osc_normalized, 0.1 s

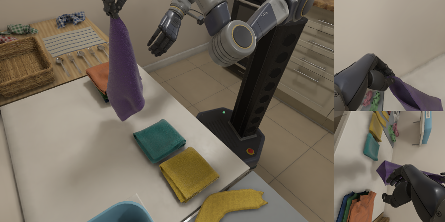R 483 69 1001, 65 -14 -74, 22 98 0, 31, tips 15 24 124, 21 70 125, 4 70 125, -12 70 121, -28 72 109. L 626 181 1197, 41 15 -90, -84 -32 -43, 0, tips 15 -38 124, 22 -50 125, 4 -46 125, -12 -47 122, -27 -83 110. Base. Camera 651 783 1415, -20 -67 -71, -96 28 0

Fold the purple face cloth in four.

[0.000, 0.000, 0.000, 0.000, 0.000, 0.000, 0.35, 0.000, 0.000, 0.000, 0.000, 0.000, 0.000, 0.000, 0.000, 0.000, 0.000, 0.000, 0.000, 0.000, 0.000, 0.000, 0.000, 0.000, 0.000, 0.000, 0.000, 0.000, 1.00, 0.000, 0.000, 0.000, 0.000, 0.000, 0.000, 0.000, 0.000, 0.000, 0.000, 0.000, 0.000, 0.000, 0.000, 0.000, 0.000, 0.000, 0.000]
